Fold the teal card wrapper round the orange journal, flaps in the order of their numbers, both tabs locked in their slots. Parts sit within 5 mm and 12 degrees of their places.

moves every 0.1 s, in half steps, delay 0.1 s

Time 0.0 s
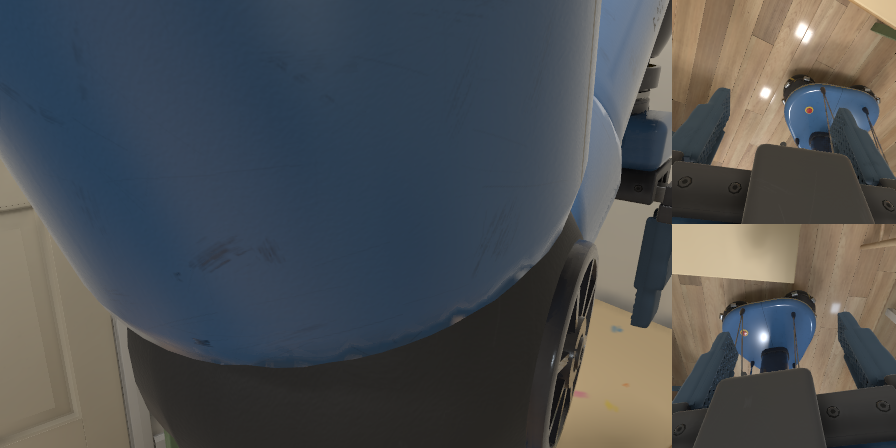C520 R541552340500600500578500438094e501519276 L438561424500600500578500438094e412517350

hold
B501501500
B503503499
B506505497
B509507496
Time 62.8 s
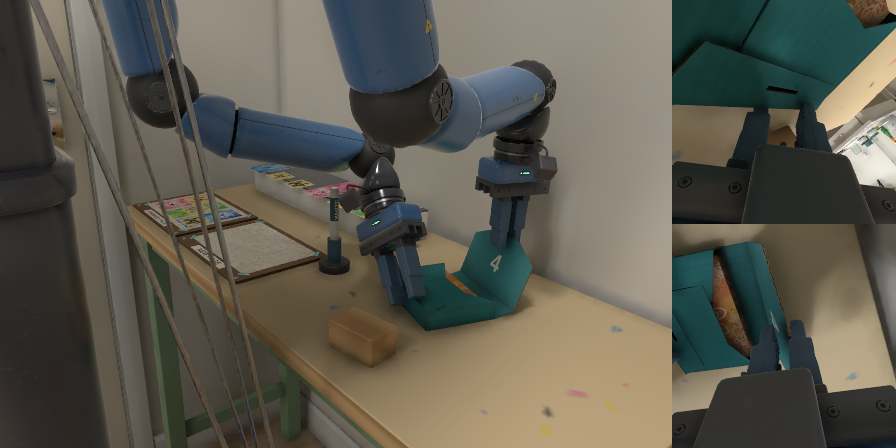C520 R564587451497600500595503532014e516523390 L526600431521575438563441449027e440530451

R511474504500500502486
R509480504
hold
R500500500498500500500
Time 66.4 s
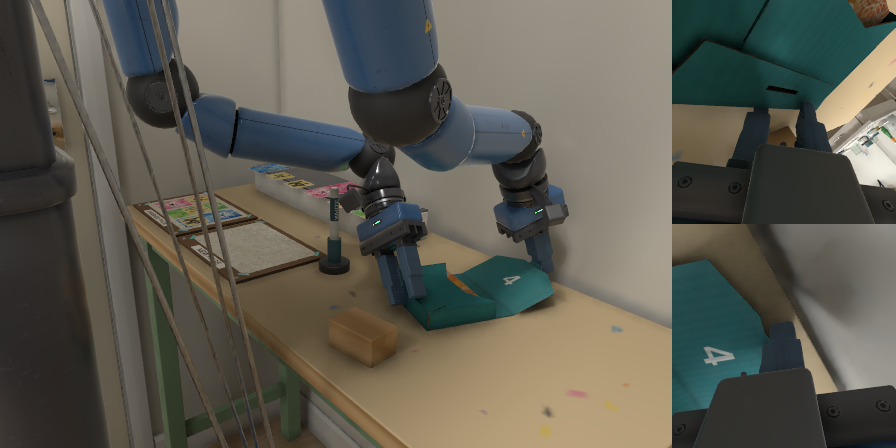C520 R583600457535593512588464529000e516523390 L526600431521575438562441449027e440530451

R478472493497500513500
R471464490491500525500
R464464488487500534500
R455468484486500536500
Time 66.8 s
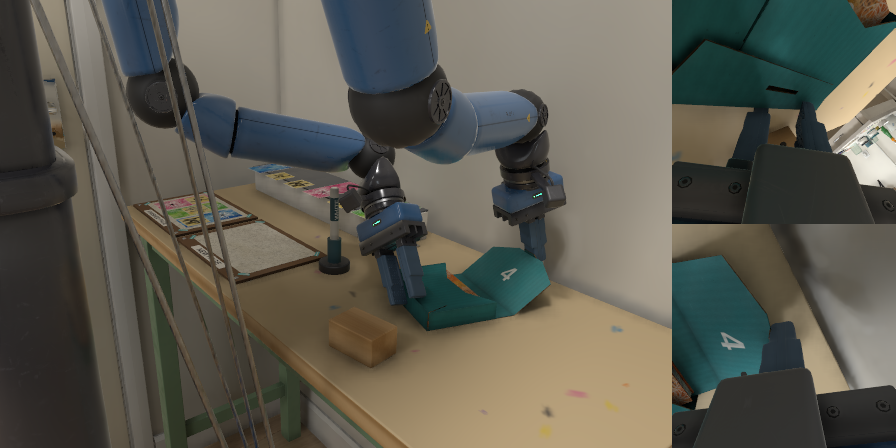C520 R578593456522597508592477530000e516523390 L526600431521575438562441449027e440530451

R444470480488500538500
R433478477488500538500
R433486477488500536524 L496512499503502503500
R448502481490500527500
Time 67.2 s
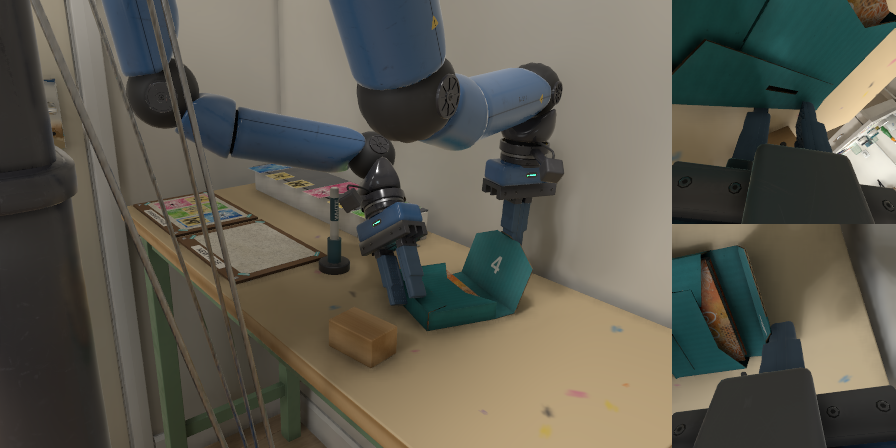C520 R566587452495600499595505531000e518522391 L526600431521575438562441449027e440530451

R469520489493500516540
R496538499499500502540
R516548507504500489530
R522550507507500484500
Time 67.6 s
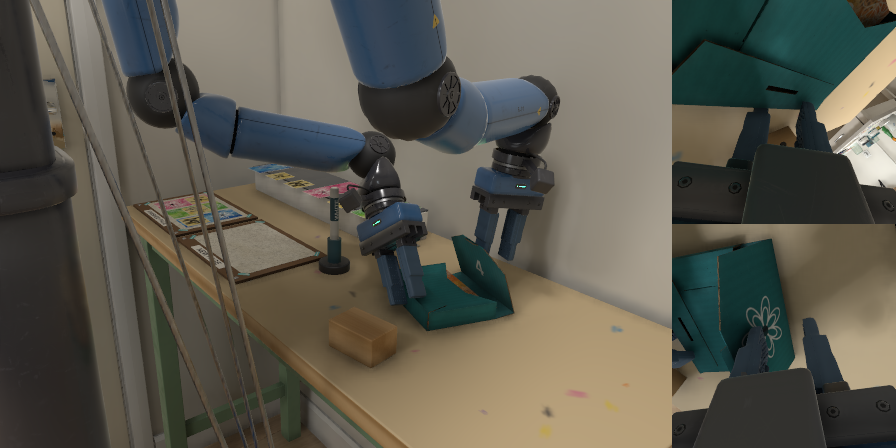C520 R561593450487599496594513531042e518522392 L526600431521576438562441449027e440530451

R522550507507500484500
R529544508505500485500
R531536511504500489500
R520522508
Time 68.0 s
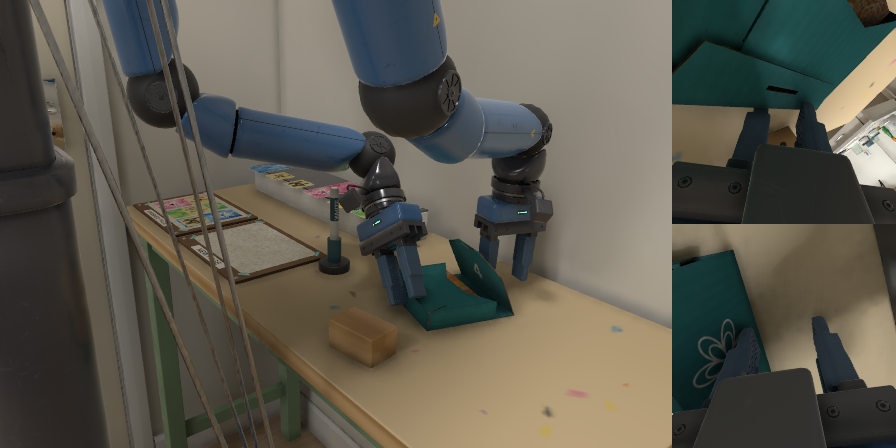C520 R566603452499600500595501531050e518521392 L526600431521576438562441449027e440530451

R509508502501500498500
hold
hold
hold
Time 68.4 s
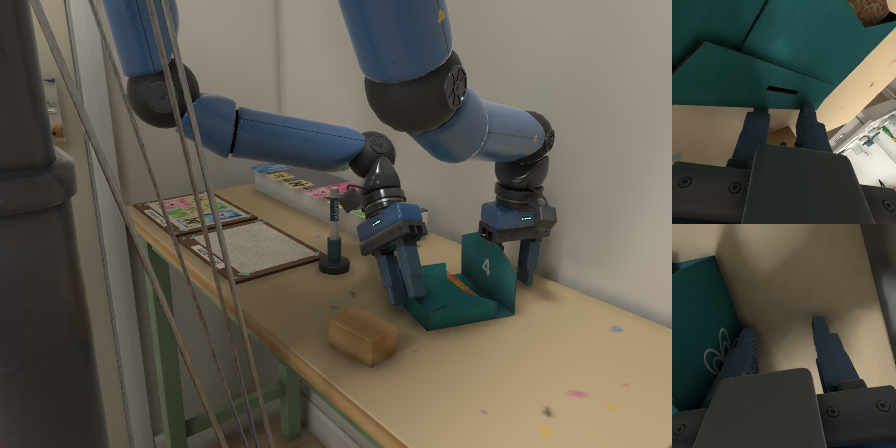C520 R568604453500600501595500531050e520520394 L526600431521576438562441449027e440530451

R502512500
R502520500
R498520499
R493518496
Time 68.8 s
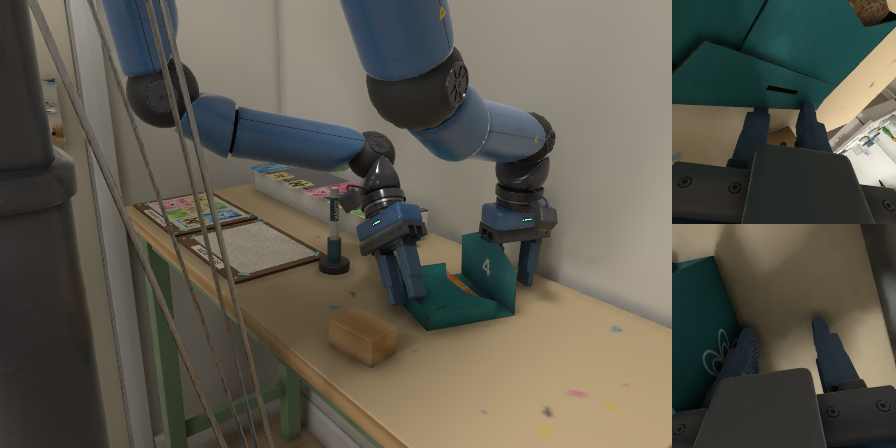C520 R568605453499600500595501531050e521520395 L526600431521576438562441449027e441530451

R493514497
R495508497
R493504497
R493498496
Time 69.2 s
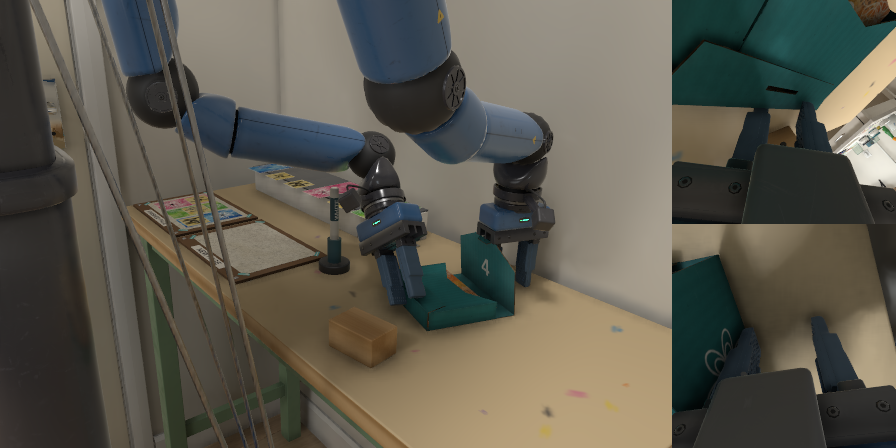C520 R567605452500600500595500531049e520520394 L526600431521576438562441449027e440530451

R488494495
R486490495
R484488493
R482490492
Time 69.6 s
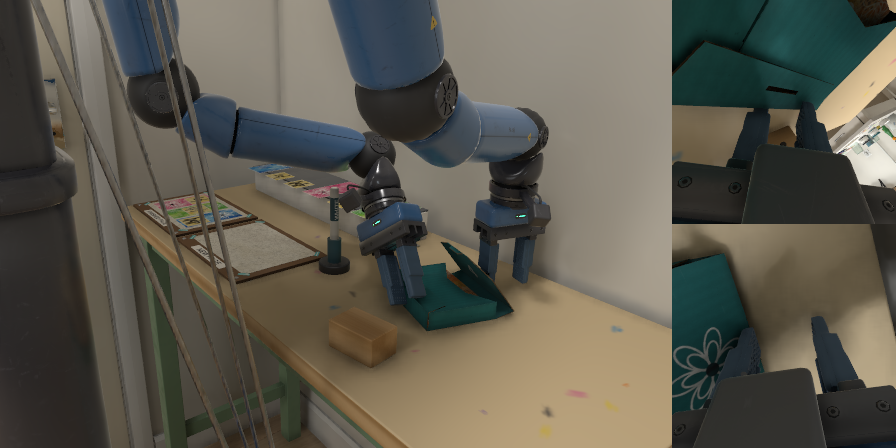C520 R566603452501600501595499531049e517522391 L526600431520575438562441449027e440530451

R477492491
R477494491497500505519
R489498496493500516500
R500498500490500529500
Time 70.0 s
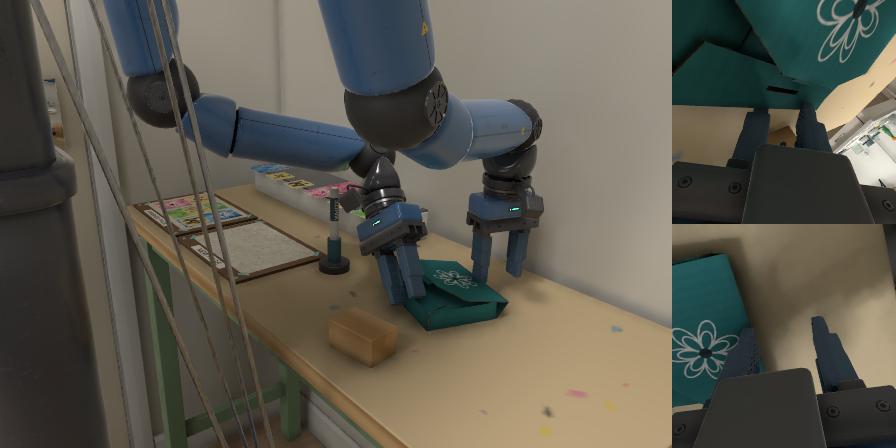C520 R562600451499600500595501531050e515524389 L526600431521576438562441449027e440530451

R491494496488500536500
R471492488488500536500
R451492483489500531500
R442494481492500527500
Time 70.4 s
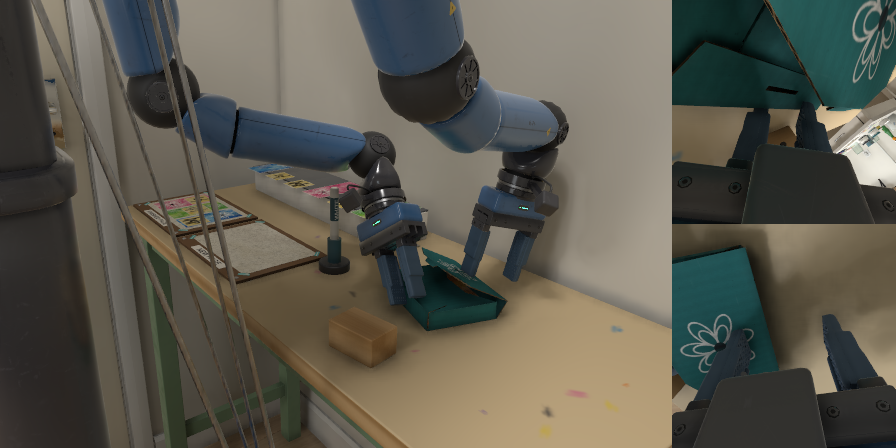C520 R558599449474596492591528530068e523518396 L526600431520575438562441449027e440530451

R457504485494500520500
R480512494496500511500
R489506496500500498500
R487498497505500486492
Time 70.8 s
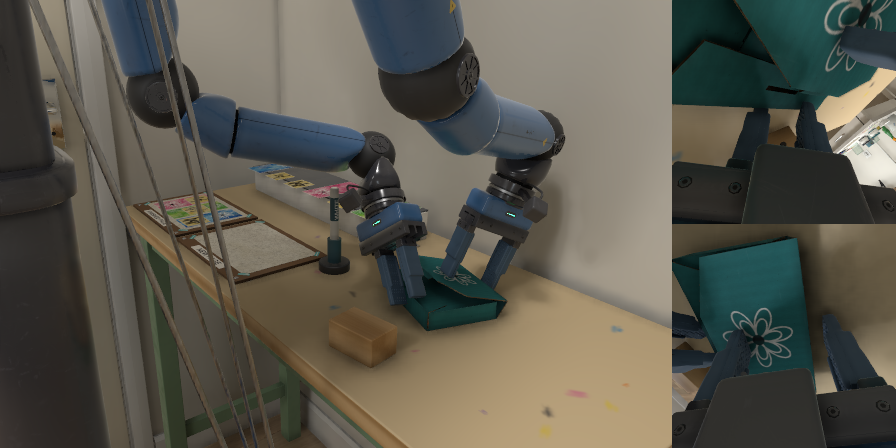C520 R550599447463592488587539529068e524518397 L526600431521576438562441449027e440530451

R488498495508500480500
R491500496507500478500
R493502497507500478500
R491504498508500480500
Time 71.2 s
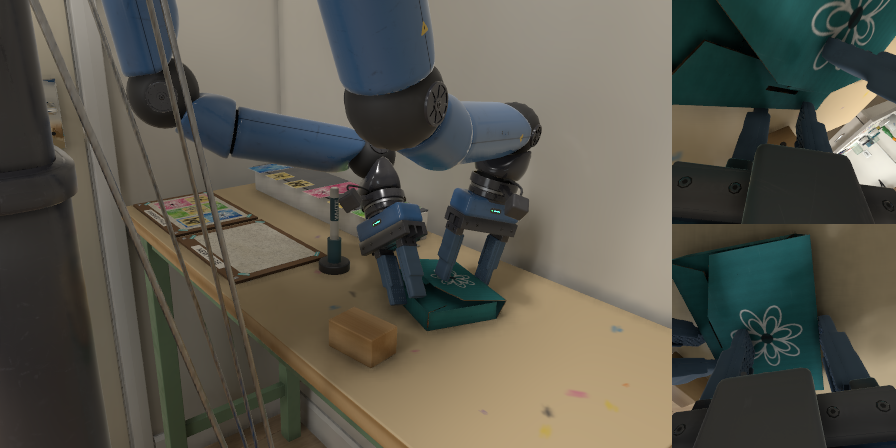C520 R548599446477597493592524531060e515524389 L526600431521576438562441449027e441530451

R494502499
hold
R500500500500500500500
hold
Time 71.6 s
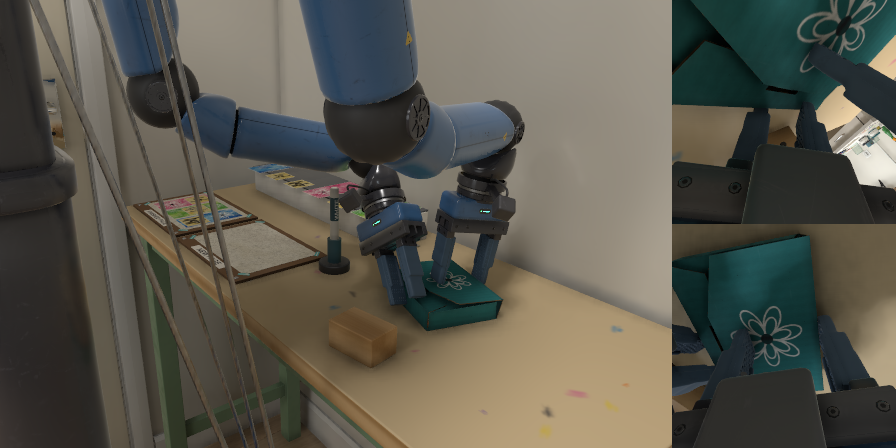C520 R546599445484599496594516531060e510526384 L526600431521576438562441449027e440530451

hold
R500500500500500498500
R498500499
R496502499501500496500
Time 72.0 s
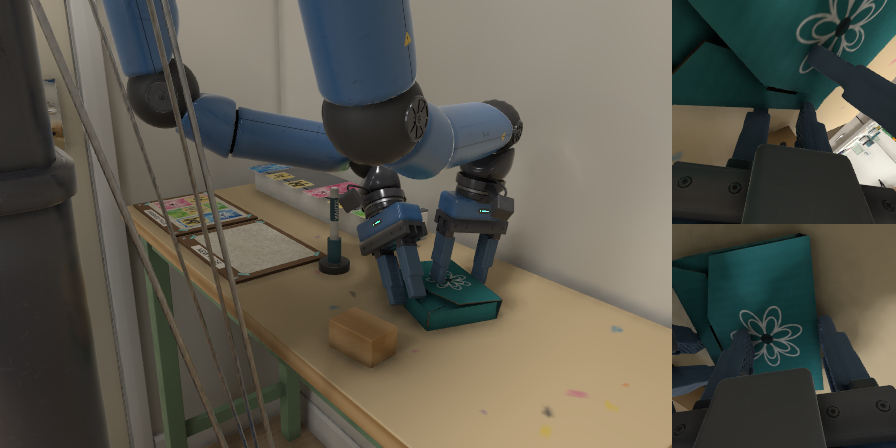C520 R546599445486599496594515531060e509526384 L526600431521576438562441449027e440530451

R498502500503500493500
hold
hold
hold
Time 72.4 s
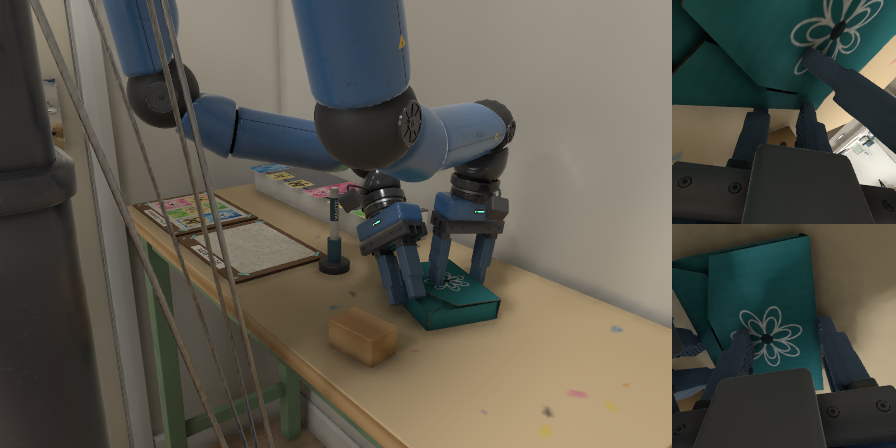C520 R546599445489599497594512531060e508527382 L526600431521576438562441449027e440530451

R502500500501500498500
hold
R498500500
R498500500500500498500
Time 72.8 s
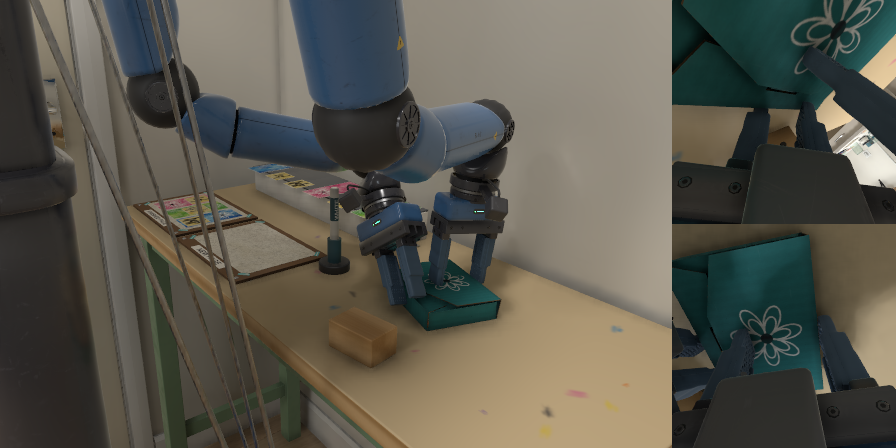C520 R546599445490599497594510531060e507527382 L526600431521576438562441449027e440530451

hold
hold
hold
R500500500
R500500500500500502500
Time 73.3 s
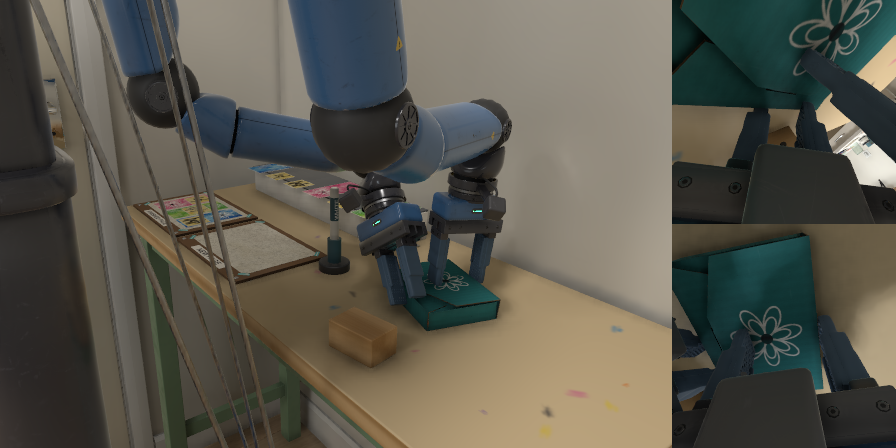C520 R545599445491600497595510531060e507527381 L526600431521576438562441449027e440530451

hold
R500500500
R498500500
hold
